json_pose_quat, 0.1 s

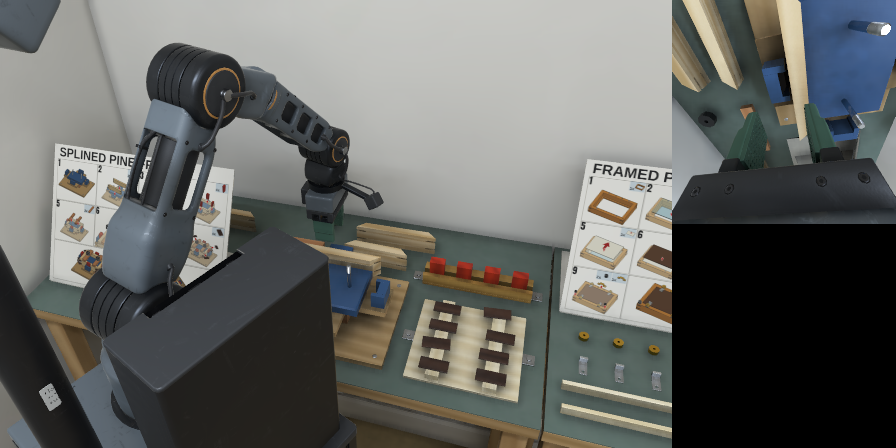R 105 -436 150, 0 0 -100, -39 92 0, 43. Base. Camera -544 239 882, 54 -58 -61, -75 -66 -4
{"arm": {"position": [0.105, -0.436, 0.150], "rotation": [0.001, 0.197, -0.980, -0.001], "gripper": 0.043}, "base": [0.000, 0.000, 0.000]}

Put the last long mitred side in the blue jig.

{"arm": {"position": [0.103, -0.482, 0.142], "rotation": [0.001, 0.200, -0.980, -0.002], "gripper": 0.046}, "base": [0.000, 0.000, 0.001]}
